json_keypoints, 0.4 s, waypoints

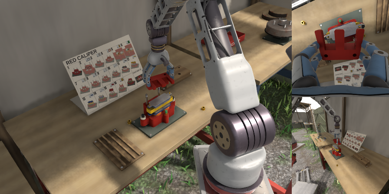R 404 -526 1046, 0 0 -100, 90 44 0, 101, tips 18 -59 147, 18 58 147, -18 58 147, -18 -59 147. Base. Camera 420 529 1752, 4 -79 -61, -100 -1 -5
{"arm": {"points": [403.6, -525.8, 1165.9, 349.5, -552.7, 1045.8, 458.3, -500.1, 1045.9], "thumb": [18.4, -59.2, 147.4], "index": [18.4, 57.6, 146.7], "middle": [-18.4, 57.8, 147.2], "ring": [-18.4, -59.0, 147.0]}, "base": [0.0, 0.0, 0.000]}

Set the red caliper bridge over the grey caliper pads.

{"arm": {"points": [423.6, -517.1, 1152.2, 384.3, -552.7, 1032.3, 463.5, -482.4, 1032.2], "thumb": [18.4, -16.7, 143.4], "index": [18.4, -4.7, 132.6], "middle": [-18.4, -4.5, 134.1], "ring": [-18.4, 5.8, 132.7]}, "base": [-0.2, -0.1, 0.000]}
